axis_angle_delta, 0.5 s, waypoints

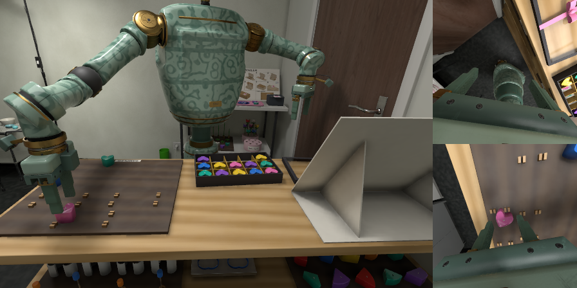R 459 -548 60, 0 1 -100, -95 33 0, 50. L 353 286 149, 0 -1 -100, 35 -94 1, 110. Base. Camera 985 -452 366, -82 45 -37, 47 88 2

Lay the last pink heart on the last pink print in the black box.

right position: 0.1 0.0 -1.5; rotation: -0.26 0.03 -0.96 0.3
left position: 0.0 0.0 0.0
base: 0.0 0.0 0.0
